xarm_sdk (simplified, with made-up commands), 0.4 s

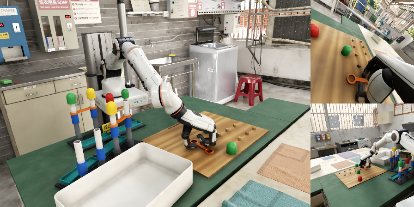R 814 84 826, 3 6 -100, 40 91 7, 9, tips 25 44 154, 25 89 156, 9 62 105, -14 58 94, -30 55 85. Base. Camera 1417 -451 1317, -82 46 -34, 50 86 -6
arm.set_servo_cartesian([813.9, 83.5, 825.7, 176.1, 0.0, 156.5])
arm.set_gripper_position(58)
arm.move_thumb(24.9, 44.5, 153.9)
arm.move_index(25.0, 88.7, 156.4)
arm.move_middle(8.9, 61.5, 105.4)
arm.move_ring(-13.7, 57.5, 93.8)
arm.move_little(-30.2, 55.3, 84.8)
base.move(0.0, 0.0, 0.0)

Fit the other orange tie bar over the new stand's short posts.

arm.set_servo_cartesian([813.9, 83.8, 823.4, 176.0, 0.0, 156.5])
arm.set_gripper_position(0)
arm.move_thumb(24.8, 54.5, 151.8)
arm.move_index(25.9, 79.2, 153.2)
arm.move_middle(8.9, 60.5, 100.4)
arm.move_ring(-13.7, 57.5, 89.5)
arm.move_little(-29.2, 55.8, 80.5)
base.move(-0.1, 0.2, 0.0)
